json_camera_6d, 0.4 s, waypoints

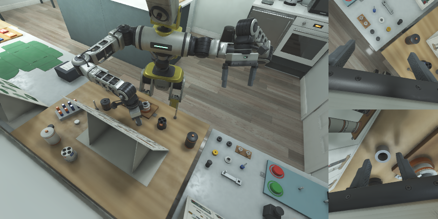R -137 50 822, 9 61 79, -34 -73 60, 52. L 306 -107 654, 1 94 35, -98 7 -16, 110. Base. Camera 704, 7 -65 -75
{"right": {"position": [-0.137, 0.050, 0.822], "rotation": [-0.936, 0.322, -0.140, -0.339, -0.726, 0.598], "gripper": 0.052}, "left": {"position": [0.306, -0.107, 0.654], "rotation": [0.175, 0.347, -0.921, -0.985, 0.072, -0.160], "gripper": 0.110}, "base": [0.000, 0.000, 0.000]}

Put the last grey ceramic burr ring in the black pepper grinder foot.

{"right": {"position": [-0.138, 0.060, 0.833], "rotation": [-0.936, 0.323, -0.140, -0.340, -0.725, 0.599], "gripper": 0.052}, "left": {"position": [0.306, -0.107, 0.654], "rotation": [0.175, 0.347, -0.921, -0.985, 0.072, -0.160], "gripper": 0.110}, "base": [0.000, 0.000, 0.000]}
